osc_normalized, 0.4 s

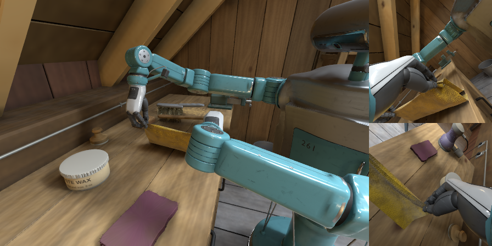R 620 -358 969, -26 -23 -94, 69 63 -35, 0, tips 16 38 125, 21 51 126, 5 48 125. L 453 -175 967, -38 -53 -76, 47 60 -65, 0, tips 15 -41 124, 22 -52 125, 4 -50 125. Camera 737 193 1205, -41 -82 -39, -89 45 -1

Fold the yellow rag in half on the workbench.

[0.000, 0.000, 0.000, 0.000, 0.000, 0.000, 1.00, 0.000, 0.000, 0.000, 0.000, 0.000, 0.000, 0.000, 0.000, 0.000, 0.090, 0.076, 0.012, -0.070, 0.080, 0.000, 0.99, 0.000, 0.000, 0.000, 0.000, 0.000, 0.000, 0.000, 0.000, 0.000]
